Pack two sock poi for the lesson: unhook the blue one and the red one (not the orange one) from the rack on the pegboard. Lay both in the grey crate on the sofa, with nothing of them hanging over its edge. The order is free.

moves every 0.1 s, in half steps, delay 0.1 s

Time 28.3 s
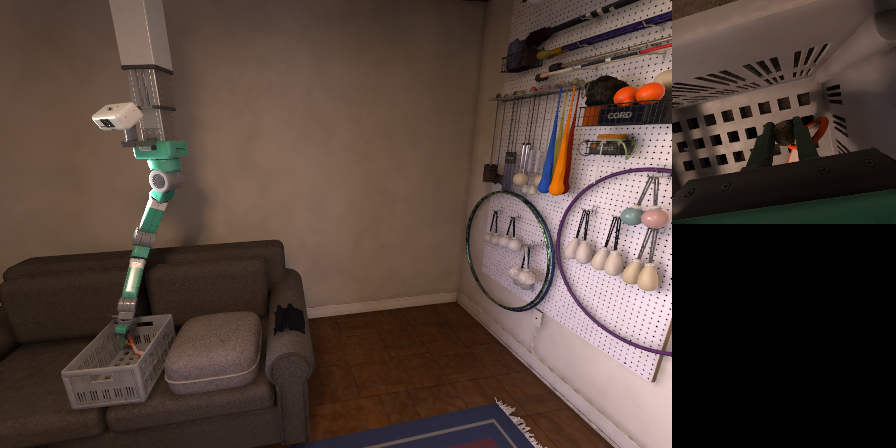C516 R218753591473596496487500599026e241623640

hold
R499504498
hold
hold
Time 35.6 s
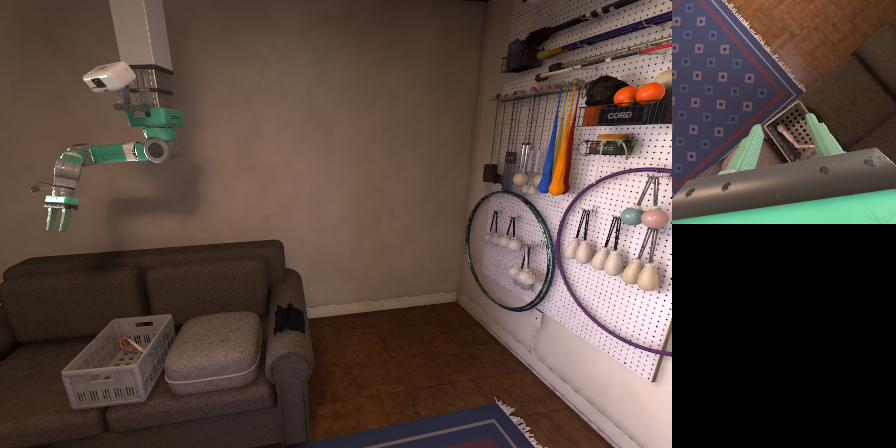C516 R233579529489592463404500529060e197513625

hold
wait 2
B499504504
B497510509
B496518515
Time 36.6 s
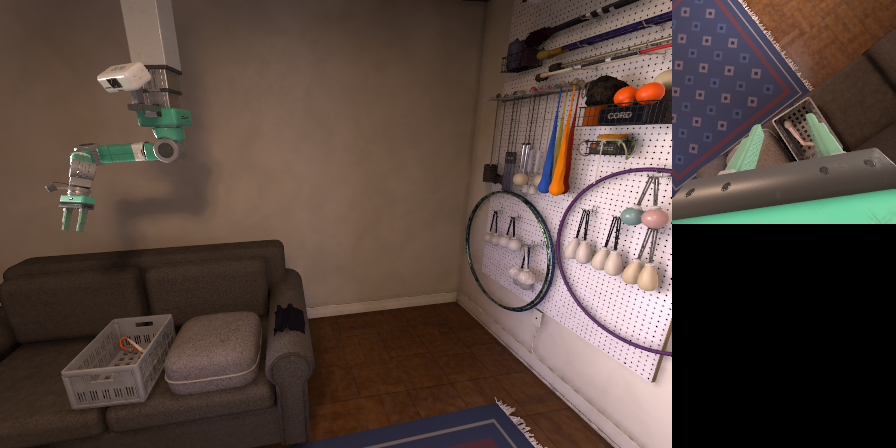C516 R252579527491592462403500522060e208513622

B493547538
B494552542
B496558546
B497563549
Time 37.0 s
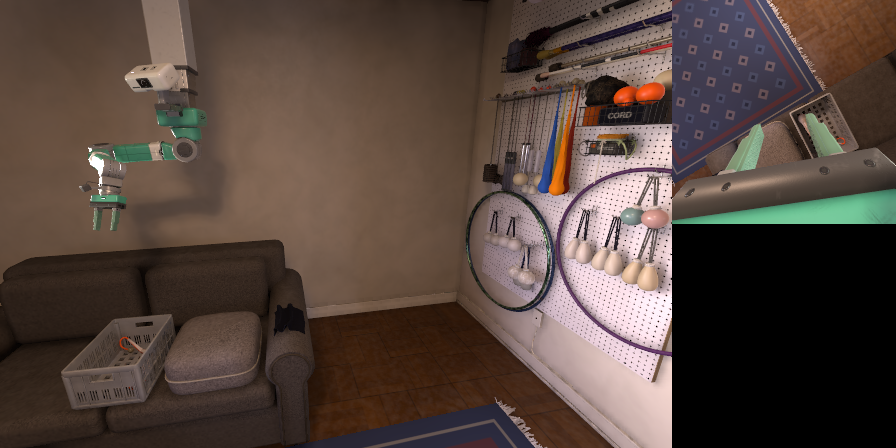C516 R286579526495592462401500511060e230513616

B499567551
B502569553
B504571555
B507573556
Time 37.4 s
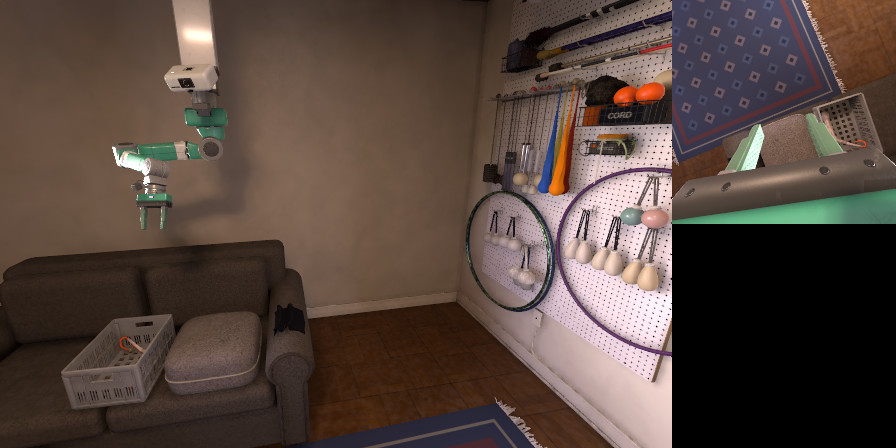C516 R332579528501592461400500496060e262513608

B511574557
B514574557
B516572556
B519570555
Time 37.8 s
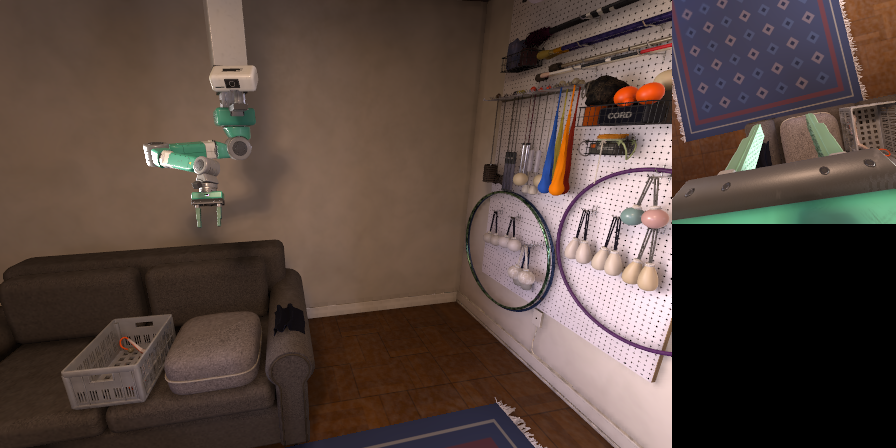C516 R383579533508592462402500479060e301513601

B522567554
B524564553
B525560550
B525555547
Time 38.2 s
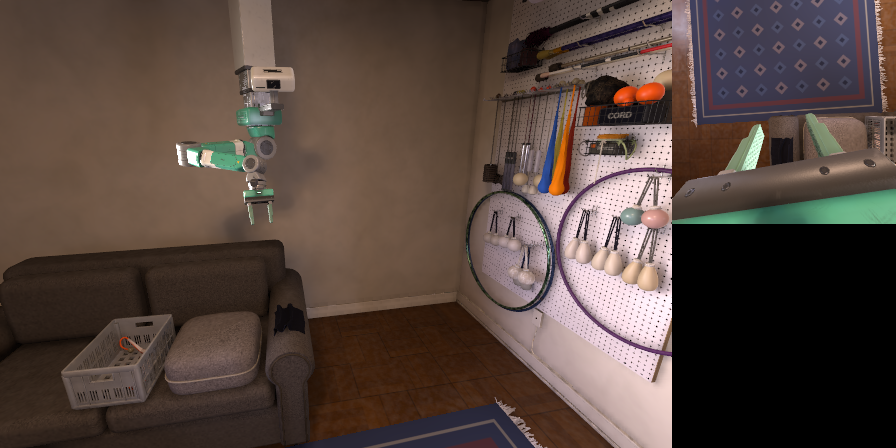C516 R431579540514592464407500464060e339513595

B524550543
B524544540
B523538536
B521533532
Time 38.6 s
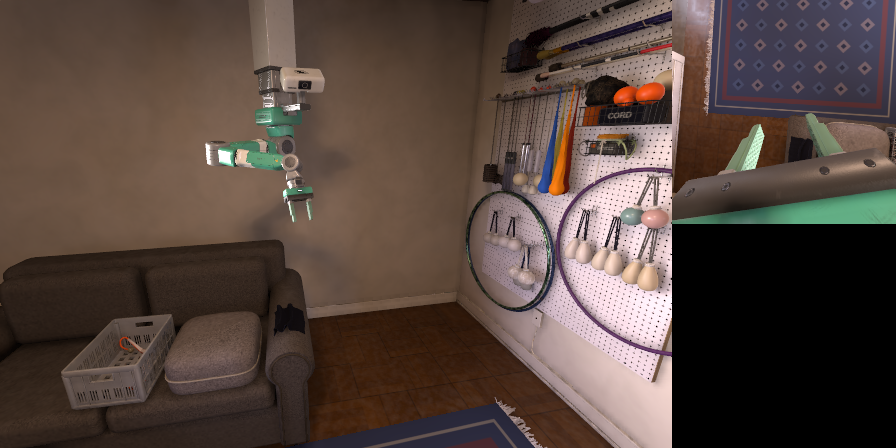C516 R468579548518592466412500453060e372513591

B518528527
B516522522
B512517517
B508512512
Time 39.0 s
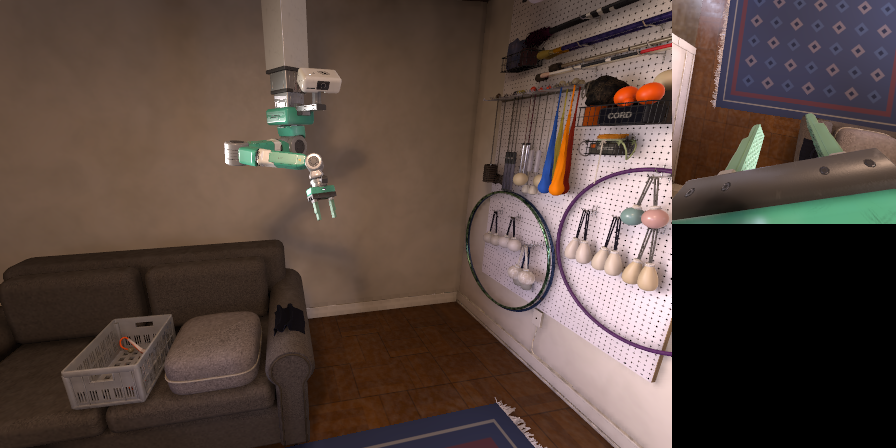C516 R490579553521592467416500446060e392513589

B505506507
B503502503
B503504504
B506509509
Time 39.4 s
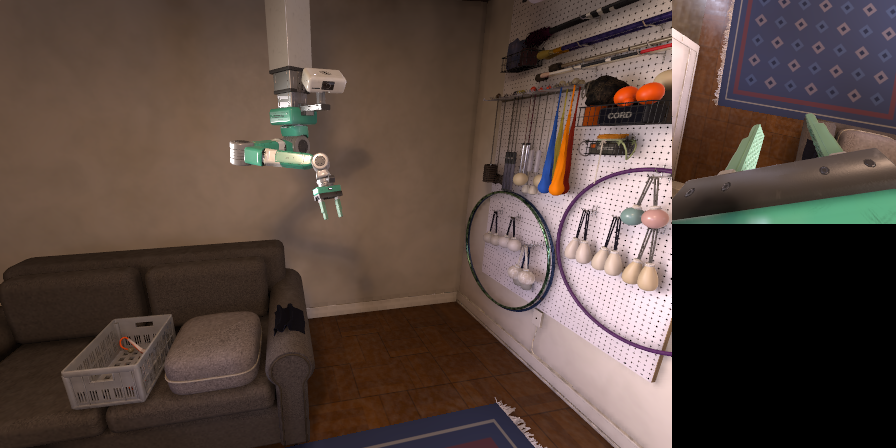C516 R495579555521592468417500445060e398513589

B511514515
B516519520
B519523524
B523528529
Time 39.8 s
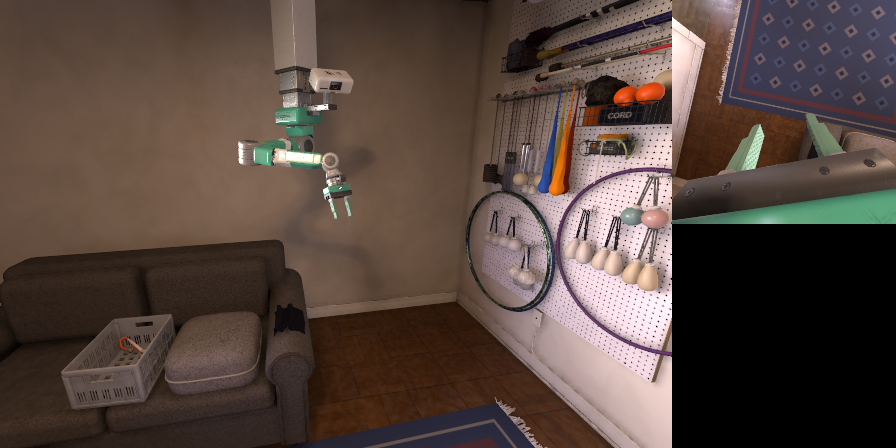C516 R508579559523592469420500441060e408513588

B528531533
B533535537
B537538541
B541540544
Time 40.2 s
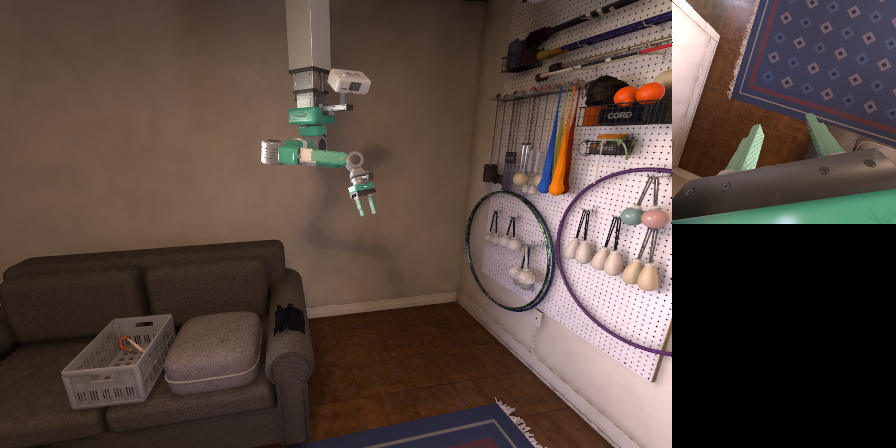C516 R537579568526592471426500433060e432513588

B546542548
B550543551
B554543552
B558542554
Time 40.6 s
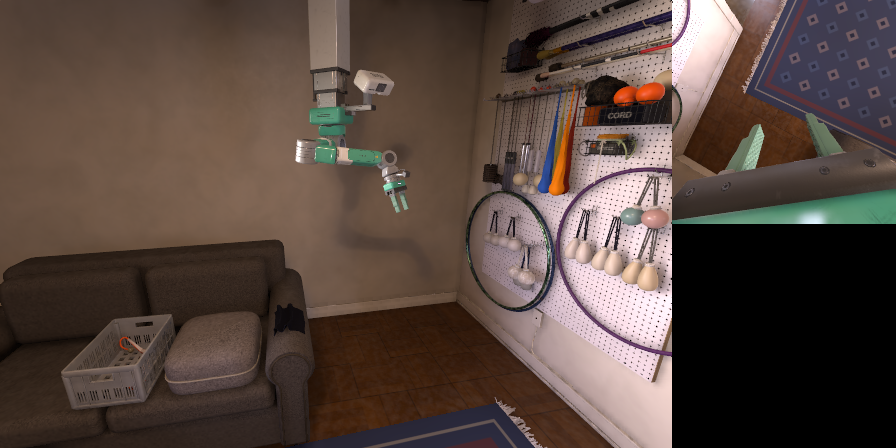C516 R577579583530592475436500423060e469513588

B562541555
B564539556
B566537556
B566534555
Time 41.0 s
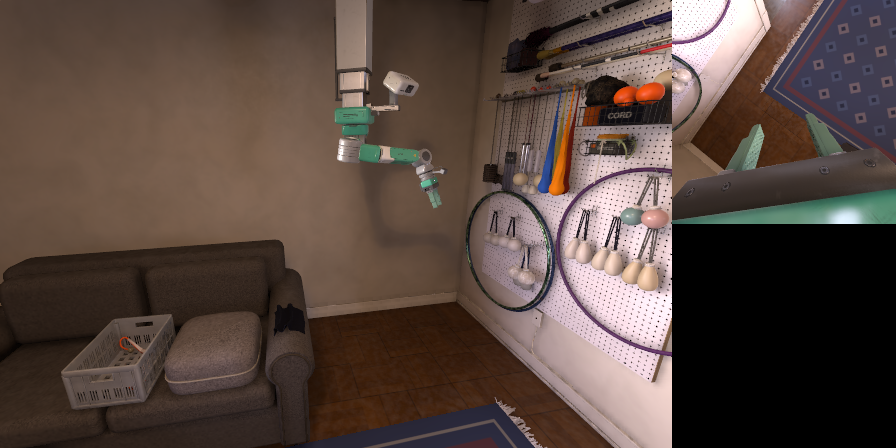C516 R622579603533592480450500414060e514513590

B566531554
B566527553
B564523552
B563520550
